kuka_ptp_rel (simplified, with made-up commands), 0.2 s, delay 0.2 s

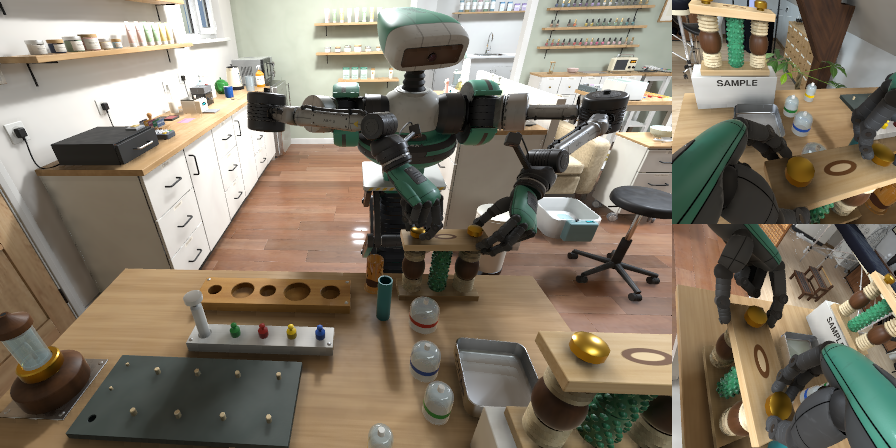R joints 114 43 -97 102 93 -56 13, 531 -52 172, 0 -2 -100, 68 73 -1, 22, tips 15 28 124, 24 64 125, 5 65 125, -9 40 59, -21 40 54. L joints 113 61 -110 115 78 -26 78, 534 75 152, -1 -71 -71, -100 1 -1, 52, tips 17 -13 124, 24 -80 125, 6 -79 125, -10 -43 56, -22 -42 51. Torso joints 237. Base. Camera 1111 -194 530, -86 -4 -51, -3 100 -2

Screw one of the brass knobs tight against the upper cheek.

R: PTP_REL {A1 1.43, A2 -5.31, A3 -0.98, A4 -0.12, A5 -5.79, A6 -11.28, A7 23.94}
R: GRIP(6.8)
R: SET_ring({ring_x -0.9, ring_y 0.1, ring_z -0.6})
R: SET_little({little_x -0.4, little_y 1.0, little_z -1.8})
L: GRIP(37.1)
